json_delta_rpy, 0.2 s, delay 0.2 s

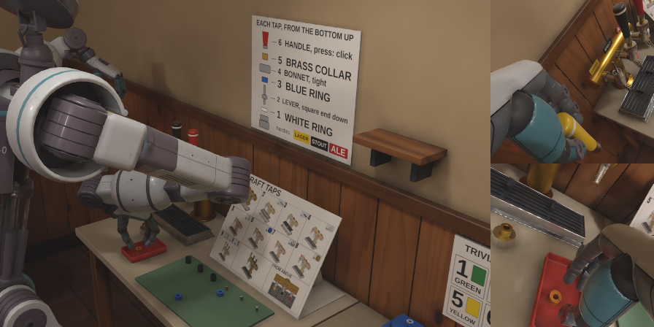R 379 128 48, 5 -1 -100, 93 -38 5, 29, tips 21 33 153, 34 83 154, 9 83 154. L 575 545 407, 0 1 -100, -73 68 0, 20, tips 22 -34 153, 33 -75 155, 9 -74 154. Camera -506 -1230 947, 66 65 -37, 70 -71 0

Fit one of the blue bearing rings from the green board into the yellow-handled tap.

{"right": {"position": {"x": -11.0, "y": -40.8, "z": 0.9}, "rotation": {"roll": 0.3, "pitch": 0.0, "yaw": 7.7}, "grip": 0.26}, "left": {"grip": 0.04}}
